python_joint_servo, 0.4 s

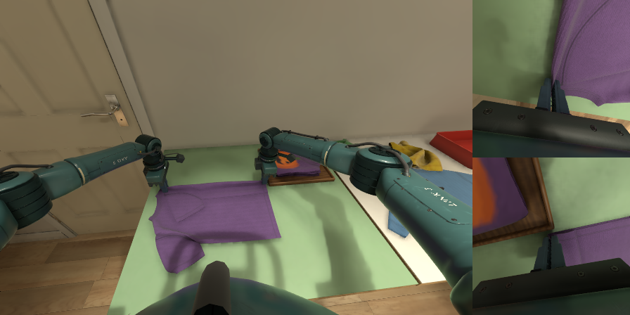R joints 74 20 -91 54 81 -76 -55, 585 -171 810, 0 0 -100, -100 0 0, 3. L joints 74 27 -92 56 -97 75 -60, 582 227 810, -1 1 -100, -100 -1 1, 4. Torso joints 405. Base. Head -6 40. Camera 114 -8 1343, 76 -7 -65, -10 -100 0
right.servo_j([1.283, 0.357, -1.585, 0.938, 1.419, -1.320, -0.965])
right.gripper.move(0.003)
left.servo_j([1.289, 0.472, -1.601, 0.974, -1.697, 1.309, -1.039])
left.gripper.move(0.004)
torso.move(0.405)
base.move(0.000, 0.000, 0.000)
head.move(-0.098, 0.701)

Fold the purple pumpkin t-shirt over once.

right.servo_j([1.274, 0.322, -1.580, 0.861, 1.420, -1.309, -1.005])
right.gripper.move(0.000)
left.servo_j([1.282, 0.438, -1.604, 0.912, -1.703, 1.293, -1.072])
left.gripper.move(0.006)
head.move(-0.098, 0.702)
